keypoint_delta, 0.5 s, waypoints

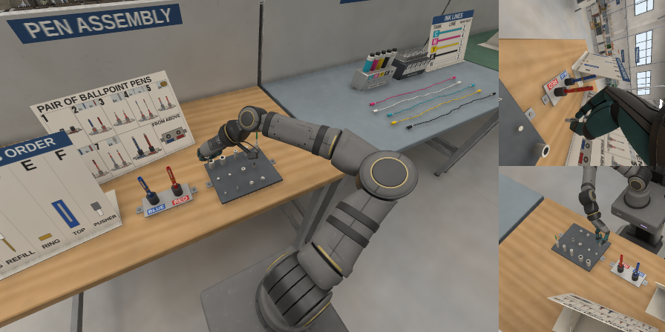R -132 479 466, -28 87 40, -90 -9 -43, 2, tips 13 29 104, 13 49 105, 6 37 59. Base. Camera 614, 0 74 67, 100 0 0

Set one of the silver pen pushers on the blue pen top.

R360449429493496503501496507t500501500i500499500m500500500 B500500500
